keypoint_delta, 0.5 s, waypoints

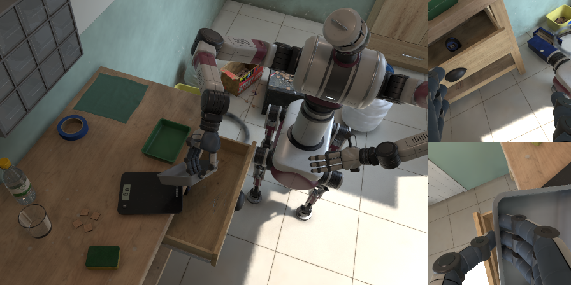R 24 966 631, -16 81 -57, -83 20 52, 0, tips 0 -9 143, 23 5 146, 0 5 146, -23 4 146. L 489 1084 795, -73 60 32, 63 41 66, 126, tips 0 76 145, 23 -74 147, 0 -74 147, -23 -74 147. Camera 1301, 6 79 62, 100 -8 0

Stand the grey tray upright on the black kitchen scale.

R466533443481542595476526585t500528482i500483491m500483491r500483491 L500500500
